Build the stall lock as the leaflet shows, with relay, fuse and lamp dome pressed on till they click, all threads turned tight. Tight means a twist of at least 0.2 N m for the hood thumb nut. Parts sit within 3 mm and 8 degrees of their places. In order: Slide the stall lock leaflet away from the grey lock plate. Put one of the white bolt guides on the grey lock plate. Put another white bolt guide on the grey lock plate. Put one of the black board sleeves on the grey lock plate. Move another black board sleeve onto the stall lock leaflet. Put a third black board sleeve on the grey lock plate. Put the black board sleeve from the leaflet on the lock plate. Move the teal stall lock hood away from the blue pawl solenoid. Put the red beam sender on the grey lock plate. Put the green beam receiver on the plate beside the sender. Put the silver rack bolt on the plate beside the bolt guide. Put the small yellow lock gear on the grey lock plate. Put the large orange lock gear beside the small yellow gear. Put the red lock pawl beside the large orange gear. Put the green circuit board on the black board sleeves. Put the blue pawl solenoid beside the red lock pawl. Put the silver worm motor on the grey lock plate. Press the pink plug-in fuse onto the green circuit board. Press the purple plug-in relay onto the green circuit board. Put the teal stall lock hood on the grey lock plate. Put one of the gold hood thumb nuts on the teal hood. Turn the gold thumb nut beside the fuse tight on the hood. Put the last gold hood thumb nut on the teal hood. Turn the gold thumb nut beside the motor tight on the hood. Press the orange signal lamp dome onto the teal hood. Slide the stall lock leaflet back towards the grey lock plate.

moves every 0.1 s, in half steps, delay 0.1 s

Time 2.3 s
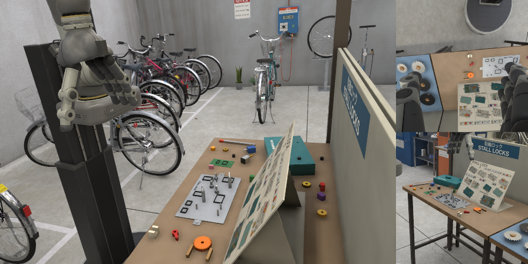C521 R438540414500600500547500588153t500408676i530590678m500590678r470590678e393439496

hold
R500506500
R500520500e500518500
R500536500e500536500
R500546500e500544500
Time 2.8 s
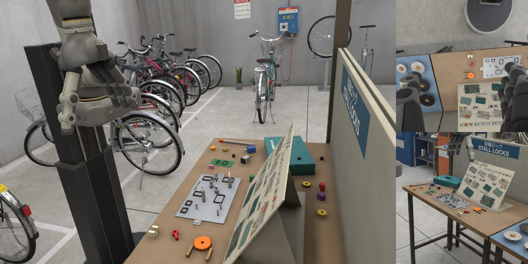C521 R437543414500600500547500588153t500408676i530590678m500590678r470590678e393440496

R500550500e499542498
R500544500e499540498
R500534500e499538503
R500522500e502536506
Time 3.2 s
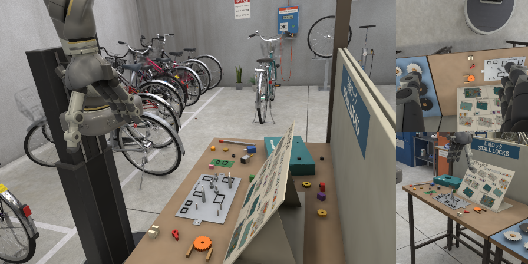C521 R438553414500600500547500588153t500408676i530590678m500590678r470590678e393449495

hold
hold
hold
hold
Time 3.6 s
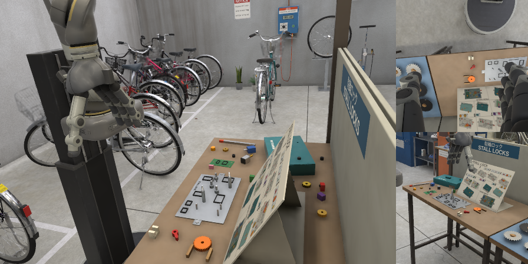C521 R438555414500600500547500588153t500408676i530590678m500590678r470590678e393454496

hold
R516516514500504500500t500506500i500494500m500494500r500494500
R534532530500508500500t500512500i500488500m500488500r500488500
R553546544500512500500i500489500m500489500r500489500
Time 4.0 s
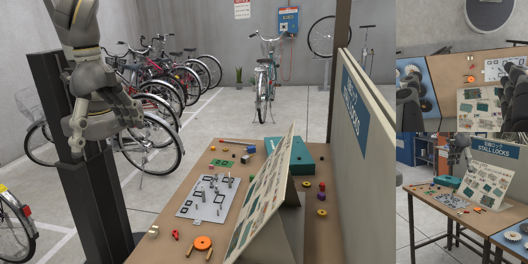C521 R440557416500600500549500587153t500411677i530586679m500586679r470586679e393454496

R566556555500516500500t500510499i500490499m500490499r500490499
R571564559500518500500t500508499i500490499m500490499r500490499
R571564559500518500500t500507500i500489500m500489500r500489500
R573562560499516498500t500506500i500488500m500488500r500488500
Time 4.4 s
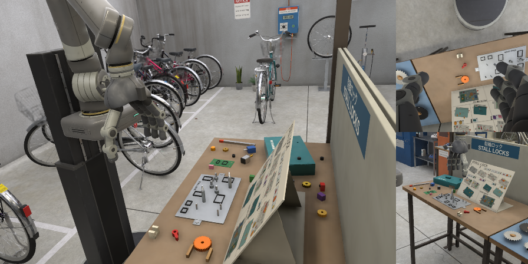C521 R454570428499600500560500580125t500423676i530572678m500572678r470572678e397454494

R574564562499516498500t500507500i500488500m500488500r500488500
R573564560499518498500t500507500i500488500m500488500r500488500
R573564560501518497500t500508499i500488500m500488500r500488500
R571562559501518497500t500509499i500488500m500488500r500488500
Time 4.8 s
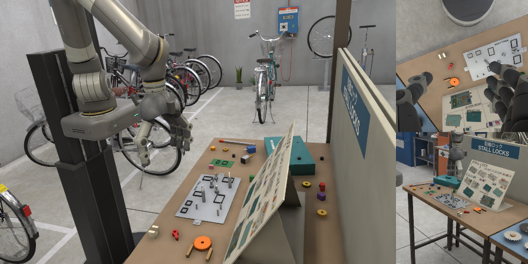C521 R470584441499600500570501572104t500431676i530558678m500558678r470558678e403457488

R571562561500518500500t500510500i500490500m500490500r500490500e548526460
R573564560500516500500t500510500i500495500m500495500r500495500e554530462
R571564559501516497500t500511500i500496500m500496500r500496500
R564556554499516498500t500511500i500498500m500498500r500498500
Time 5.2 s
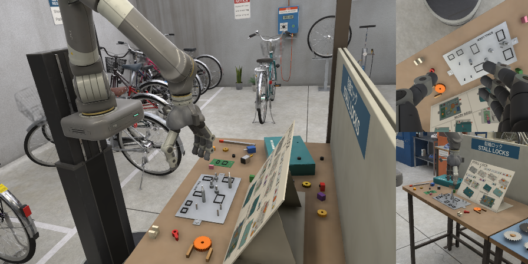C521 R486599455499600500578501562083t500441676i530547678m500547678r470547678e415463480

R557548547499514498500t500499500i500499500m500499500r500499500
R546538537499510498500t500508500i500494500m500494500r500494500
R532528527501508497500t500503500i500499500m500499500r500499500
R516514514t500505500
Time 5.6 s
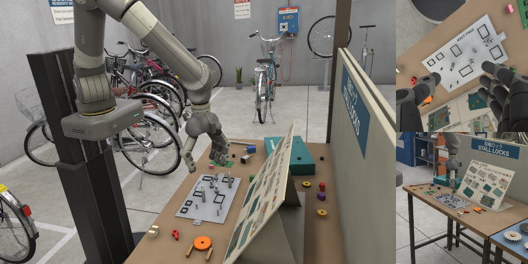C521 R497609464499600500584501554073t500448676i530544678m500544678r470544678e428469477

Rt500503500i500502500m500502500r500502500
R499498498500500500500
hold
R500500500
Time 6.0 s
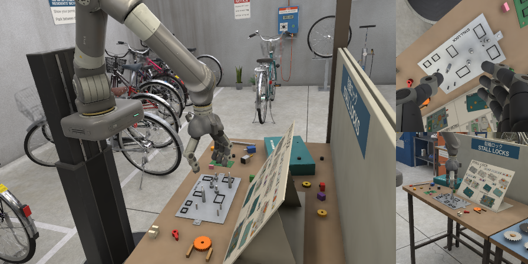C521 R499610465500600500585500553070t500451676i530545678m500545678r470545678e430470476

Rt500504500i500496500m500496500r500496500
R498490501t500512500i500489500m500489500r500489500
R497484502t500512500i500489500m500489500r500489500
R492502503t500509498i500495499m500495499r500495499
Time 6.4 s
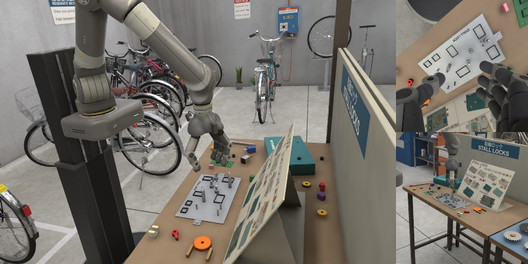C521 R498609466500600500585500553059t500457676i530539678m500539678r470539678e430470477

R489524505t500503500i500498500m500498500r500498500
R493522504t500508498i500496499m500496499r500496499
Rt500519495i500489498m500489498r500489498
Rt500505499i500497500m500497500r500497500
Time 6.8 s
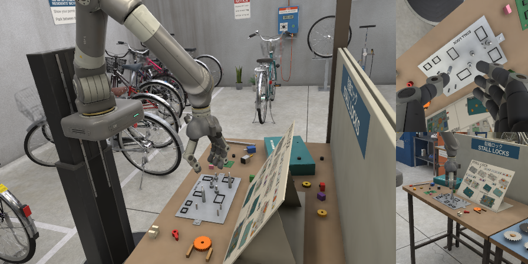C521 R497612466500600500585500553045t500466675i530534678m500534678r470534678e430470477

Rt500496502i500502501m500502501r500502501
Rt500490503 B501500500
B510500500
B525500500
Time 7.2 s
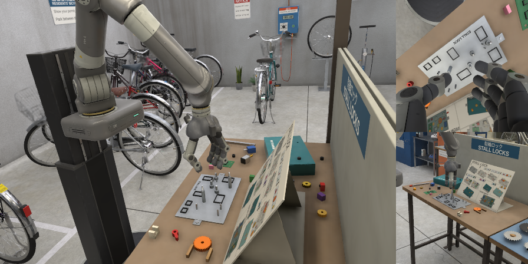C521 R497611466500600500585500553043t500466676i530533678m500533678r470533678e430470477

B538500500
B544500500
B542500500
B531500500
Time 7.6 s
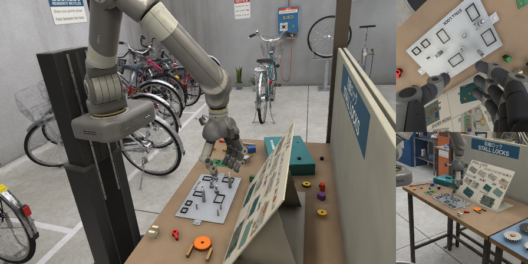C521 R512612458500600500585500553046t500465676i530533678m500533678r470533678e443470470

B514500500
hold
hold
R500474500 B501500500
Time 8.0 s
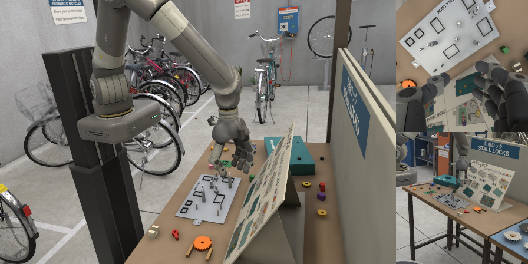C521 R517611456500600500585500553046t500465676i530533678m500533678r470533678e450470466

R505448497500502500500
R512420490500508500500
R524404482499518503500
R541400468499528503500
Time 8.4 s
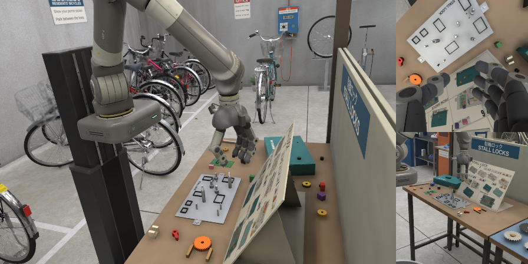C521 R519598454500600500587500549046t500465676i530533678m500533678r470533678e446466470

R555408457501536504500
R566420448499546506500
R573430440499552506500
R582440435499556506500
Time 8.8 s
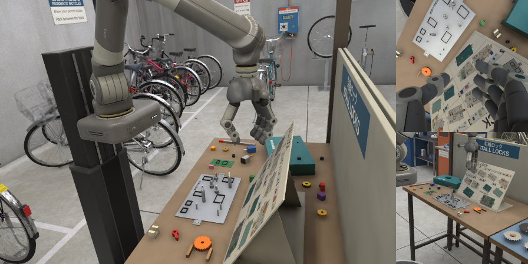C521 R531578444497600499598503521046t500464676i530533678m500533678r470533678e448465473

R583450434500558507500
R578460437500554507500
R571468444501550504500
R552488459499536503500
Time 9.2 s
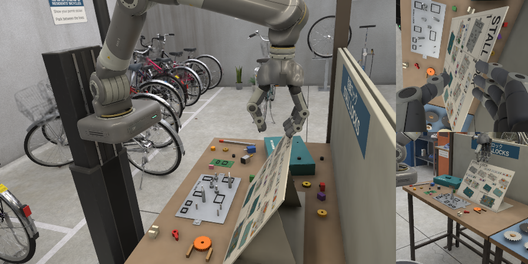C521 R549567431492600502598508480046t500464676i530533678m500533678r470533678e463476467

R530508473498520501500
R514514489498510501500
hold
hold
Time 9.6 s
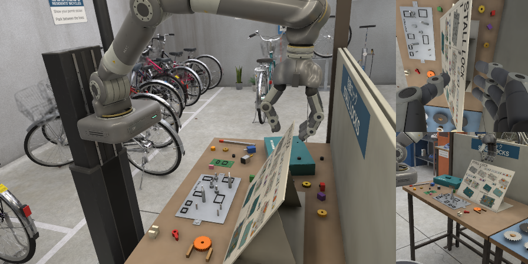C521 R555568426491600503594510466046t500464676i530533678m500533678r470533678e472485465

hold
R496514498499500498500t500505500i500495500m500495500r500495500
R495532496e490502488
R496540498t500505500i500495500m500495500r500495500
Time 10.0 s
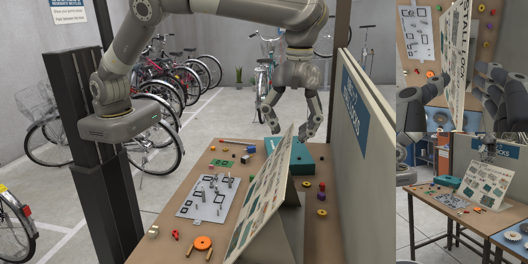C521 R554570426492600503594509466042t500466676i530531678m500531678r470531678e471485465

R499542498t500505500i500495500m500495500r500495500
R502532499t500508498i500496499m500496499r500496499
R500522500t500503500i500498500m500498500r500498500
R500510500t500510497i500495499m500495499r500495499
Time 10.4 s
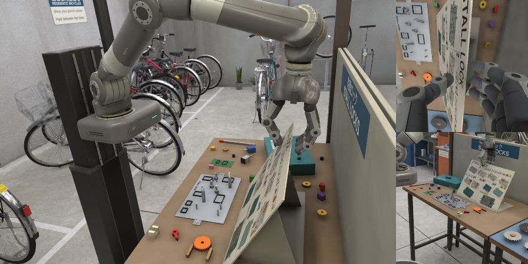C521 R554578425492600503594509466030t500473675i530526678m500526678r470526678e471487462

Rt500499500i500501500m500501500r500501500
Rt500498501i500500501m500500501r500500501
hold
Rt500502501i500497500m500497500r500497500
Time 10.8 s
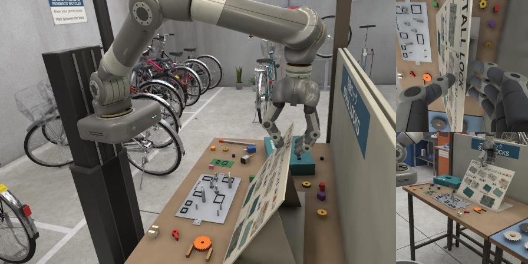C521 R554579425492600503594509466028t500474675i530525678m500525678r470525678e472487462

Ri500494500m500494500r500494500
Rt500504501
Rt500504500i500495500m500495500r500495500
Rt500505500i500495500m500495500r500495500
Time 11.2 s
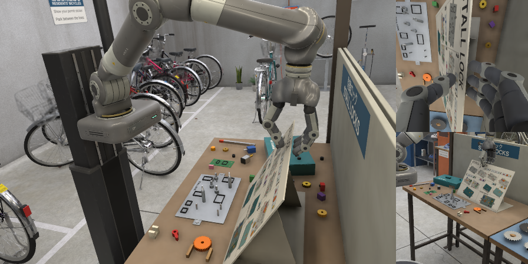C521 R554579425492600503594509466022t500476676i530521678m500521678r470521678e472487462

Rt500505500i500495500m500495500r500495500
Rt500505500i500495500m500495500r500495500
Rt500505500i500494500m500494500r500494500
Rt500505500i500494500m500494500r500494500
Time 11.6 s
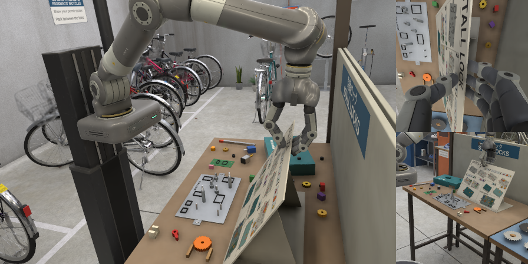C521 R554579425492600503594509466010t500482676i530515678m500515678r470515678e472487462

Rt500505500i500494500m500494500r500494500
Rt500505500i500494500m500494500r500494500
Rt500501499i500499499m500499499r500499499
Rt500504497i500498498m500498498r500498498
Rt500508496i500497498m500496498r500496498
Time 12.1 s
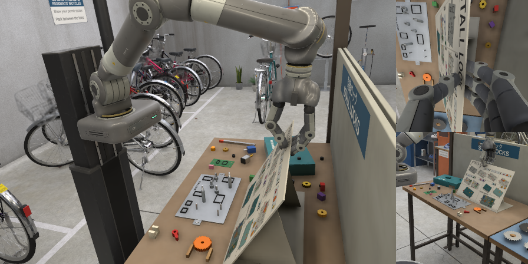C521 R554579425492600503594509466001t500485677i530510679m500510679r470510679e472487462

R498500497t500510496i500495498m500495498r500495498
R490500478
R483500456499500498500r500495498
R477500436t500508497
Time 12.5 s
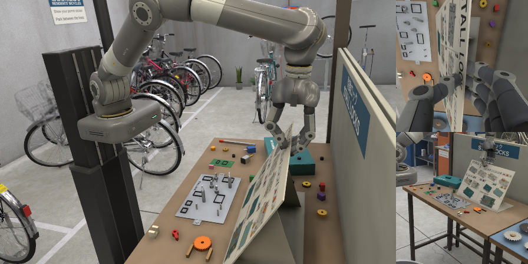C521 R553579424492600503594509466000t500487675i530510678m500510678r470510678e471487461

R472498428
R474500426
R475500428
R476498430
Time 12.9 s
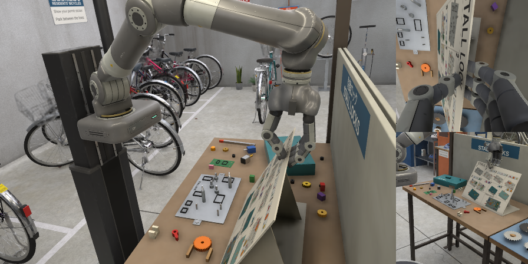C521 R548579409492600503594508466000t500487675i530510678m500510678r470509678e470491456

R476500434
R481500448
R487500465
R494500483
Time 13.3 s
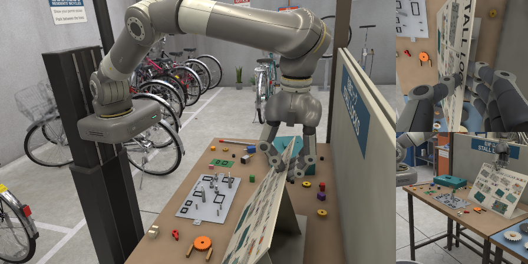C521 R543579395492600503594508466000t500487675i530511678m500510678r470509678e470496451

R498500494
hold
hold
R500498500t500506498i500495498m500496499r500498499
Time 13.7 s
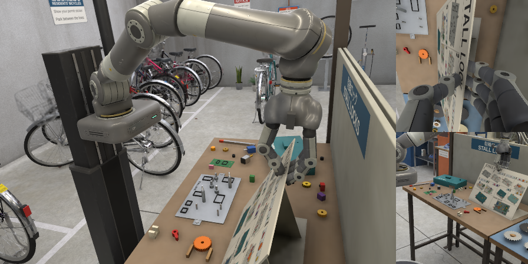C521 R543579393492600503594508466000t500487675i530511678m500510678r470509678e470497450

R500496500t500502499i500498499m500499499r500499499
R500492500t500499500i500501500m500501500r500501500
R500486500t500498500i500502500m500502500r500502500
R498474501t500497500i500503500m500503500r500503500
R498462501t500496500i500504500m500504500r500504500
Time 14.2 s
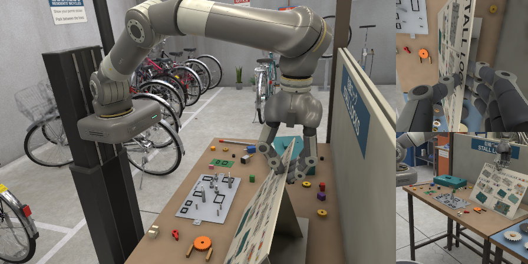C521 R543578393492600502594508466002t500486676i530512679m500511678r470510678e470497450

R498454501t500488500i500514499m500513500r500513500
R501454502t500483500i500519498m500517499r500518500
R501470502t500486500i500516499m500515500
Ri500508500
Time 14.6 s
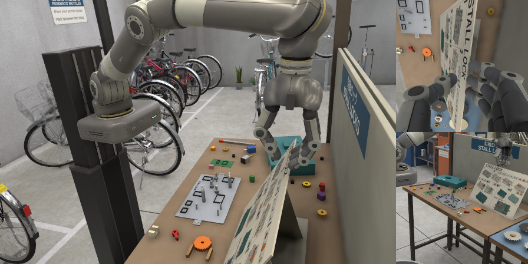C521 R542568393493600502594508466023t500476676i530524678m500522678r470521678e470495452

Ri500501501
Rm500501500
R498498501
R496490505
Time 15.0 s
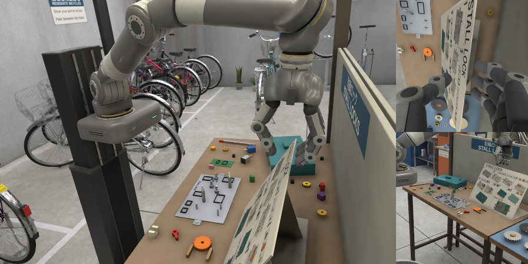C521 R543567393492600502594508466040t500468676i530531678m500530678r470530678e470495452

R489486509
R475502524
R460526538501502497500e444442510
R452538543499504496500
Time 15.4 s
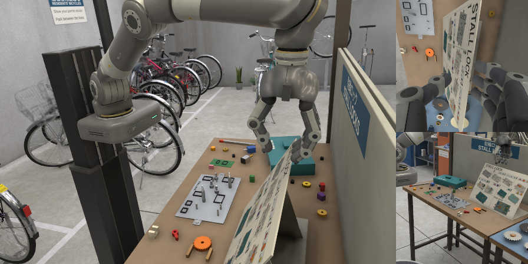C521 R540566395492600502594508466040t500467676i530531678m500530678r470530678e467490454

R446544549
R442550557501504497500
R436556563499504496500
R428558566498504497500
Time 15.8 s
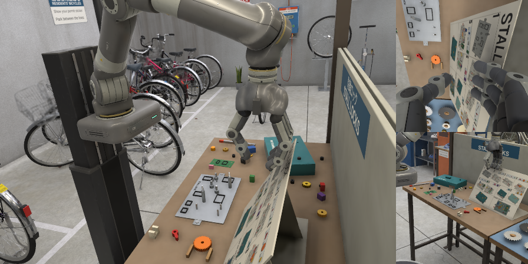C521 R528576406495600502593505463040t500467676i530531678m500530678r470530678e454477458

R426562570499504498500
R429564570501504497500
R433560565501504497500
R437552557501504497500
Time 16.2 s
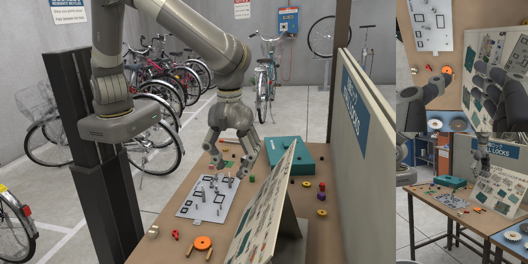C521 R513590421498600500592502460040t500467676i530531678m500530678r470530678e444468466

R448542545499504498500
R462532534499502498500
R480518520
R493506507
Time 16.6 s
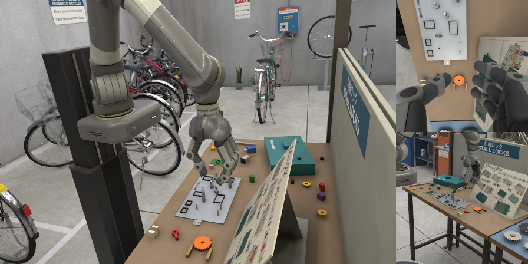C521 R502599430500600499591500458040t500467676i530531678m500530678r470530678e439464470

hold
hold
hold
Rt500495502i500508502m500505501r500508502
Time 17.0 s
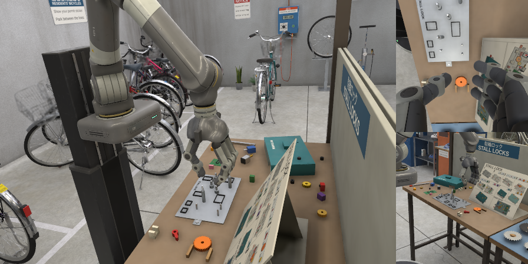C521 R500600432500600500591500458040t500467676i530531678m500530678r470530678e439463471

Rt500478506i500533504m500521505r500529505
Rt500461506i500560499m500542504r500563497
Rt500449500i500581479m500548500r500574485
Ri500562476m500540495r500558480
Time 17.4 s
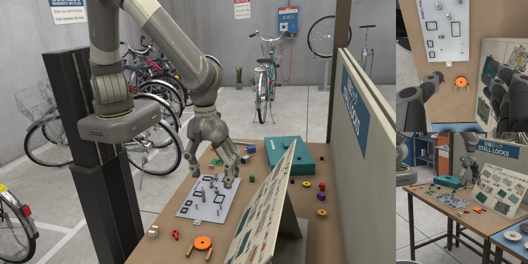C521 R500600432500600500591500458093t500443682i530574682m500559684r470573682e439463471

Rr500531484
Rt500486495i500513490r500516489
Ri500505495r500511492
Rt500496497m500500499r500508494
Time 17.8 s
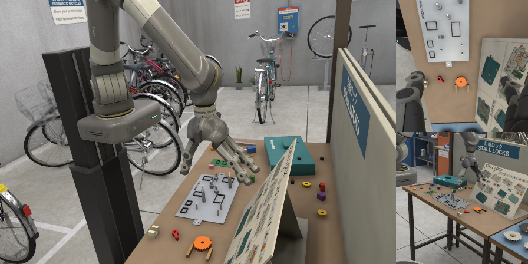C521 R500600432500600500591500458153t500411678i530623659m500589678r470619662e439463471

R500486500t500507499m500491500
R500470500t500510499m500488500
R504470514500502500500t500511500m500489500e488488515
R513482535t500509499m500490499e494490516
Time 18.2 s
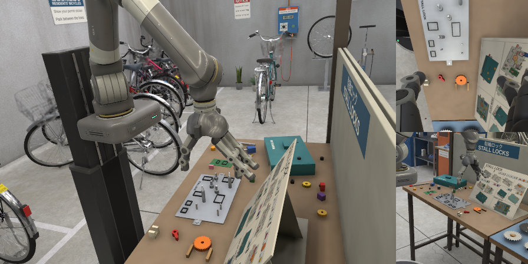C521 R501596432500600500591500458139t500417676i530620661m500579679r470625657e438462472

R524494556500502500500t500508500m500489500
R535504575500502500500t500506500m500489500
R545510580500502500500t500506500m500488500
R553516575500504500500t500507500m500489500
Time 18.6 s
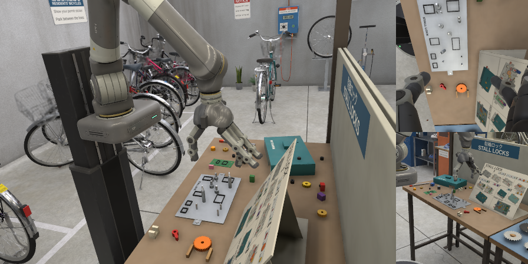C521 R506595446500600500590500456118t500426676i530620661m500567678r470625657e439460477

R563522564t500508500m500489500
R571526554502502499500t500508499m500488500
R574530547502502499500t500509499m500488500
R576534544500504500500t500509500m500488500
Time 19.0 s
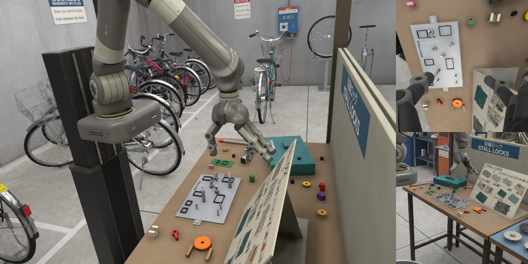C521 R521600460500600500589500454096t500434676i530620662m500553678r470625657e449463478

R575538542t500509500m500488500
R574540540500502500500t500509500m500488500
R573544539501502497500t500510500m500488500
R572546534501502497500t500510500m500495500
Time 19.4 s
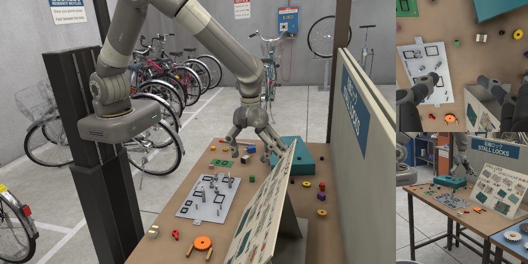C521 R537609469499600500588501452072t500444676i530620662m500539678r470625657e464472476

R569548534499502498500t500511500m500495500
R565550534499502498500t500512500m500497500e558550501
R553550527t500512500e548548500
R539546520501502497500t500512500
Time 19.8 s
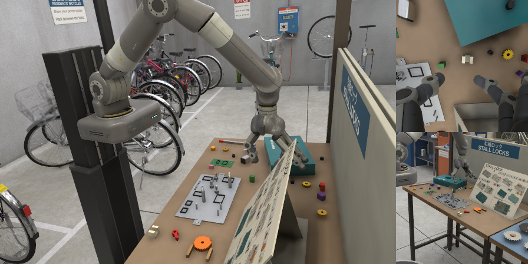C521 R552620477499600500587501451054t500456676i530619662m500533678r470625657e478483477

R522542512t500505499i500504496m500490498r500499501
R509538503t500501500i500505495m500499500r500500499
R502524499t500503500i500505496m500501500
R499508498i500508493
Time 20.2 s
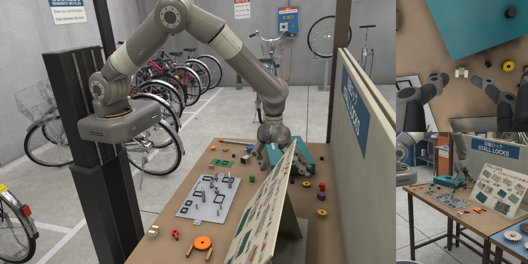C521 R557629479500600500587500450042t500463676i530619662m500528678r470623659e485491477

Ri500505496r500505496
Ri500503497r500505496
hold
R499506498
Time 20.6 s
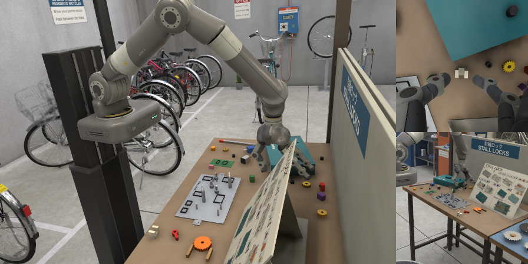C521 R556630479500600500587500450042t500466676i530624658m500531678r470623658e485491477

R499514498500498500500
R499520498
R500522500
R500520500
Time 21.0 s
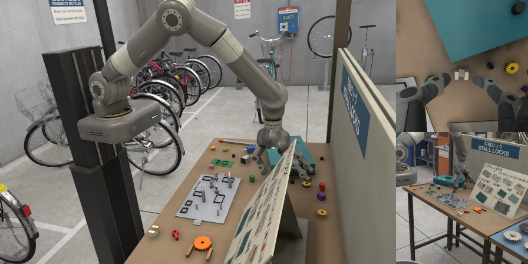C521 R556633478500600500587500451042t500466676i530624657m500531678r470625657e486493476

R500518500
R500512500
hold
hold
